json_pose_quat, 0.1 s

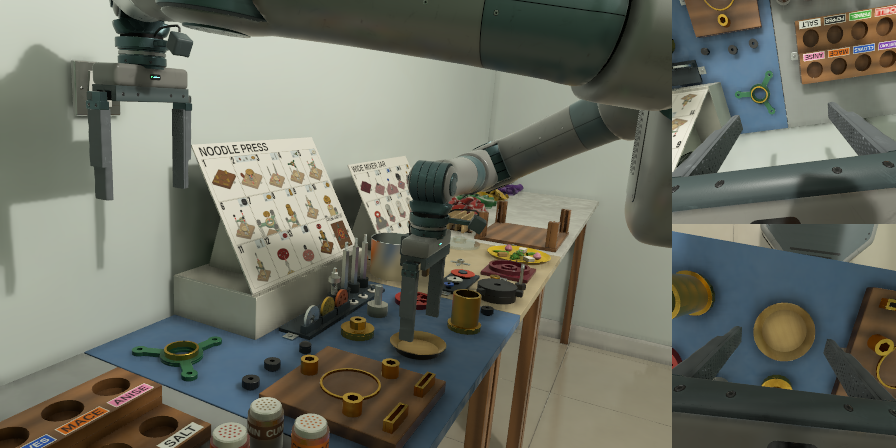R 432 -120 58, 0 -1 -100, 3 100 -1, 123. L 753 226 312, 0 0 -100, 4 100 0, 128. Base. Camera 151 808 449, 44 -87 -22, -89 -46 5
{"right": {"position": [0.432, -0.120, 0.058], "rotation": [0.000, -0.017, -1.000, 0.004], "gripper": 0.123}, "left": {"position": [0.753, 0.226, 0.312], "rotation": [0.002, 0.020, 1.000, 0.000], "gripper": 0.128}, "base": [0.000, 0.000, 0.000]}

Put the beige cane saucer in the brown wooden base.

{"right": {"position": [0.432, -0.117, 0.056], "rotation": [-0.001, -0.018, -1.000, 0.001]}}
